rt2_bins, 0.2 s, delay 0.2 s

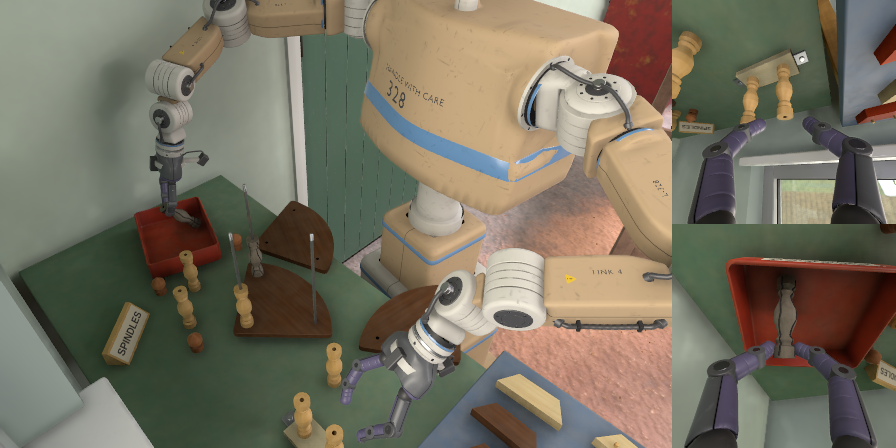R 521 -363 88, 25 -4 -97, 14 99 0, 18, tips 0 -17 145, 0 18 146. L 471 324 143, 63 -14 -77, 22 98 0, 42, tips 0 30 146, 0 -29 147. Base. Camera 687 590 802, -42 -62 -66, -83 56 0

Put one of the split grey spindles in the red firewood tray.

0 138 126 117 128 128 128 248 128 128 128 128 128 128 128 128 128 128 128 128 169 128 128 128 128 128 128 128 128 128
